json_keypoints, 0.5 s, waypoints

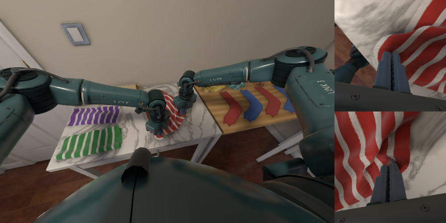R 485 -180 883, 0 0 -100, 31 -95 0, 2. L 386 -36 883, 0 -1 -100, 72 -69 1, 2. Base. Head -11 49. Camera 106 -16 1353, 65 -13 -75, -20 -98 0
{"right": {"points": [484.9, -181.0, 1003.0, 481.6, -169.9, 883.0, 488.4, -191.0, 882.9]}, "left": {"points": [386.6, -34.4, 1002.9, 394.3, -43.2, 883.0, 378.5, -27.9, 882.8]}, "base": [0.0, 0.0, 0.000], "head": [-0.200, 0.850]}

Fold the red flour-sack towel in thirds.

{"right": {"points": [460.9, -164.8, 1074.5, 461.2, -152.6, 954.5, 466.7, -176.0, 954.6]}, "left": {"points": [399.0, -1.7, 1074.6, 407.9, -13.0, 954.9, 397.5, 7.4, 954.4]}, "base": [0.0, -0.1, 0.000]}
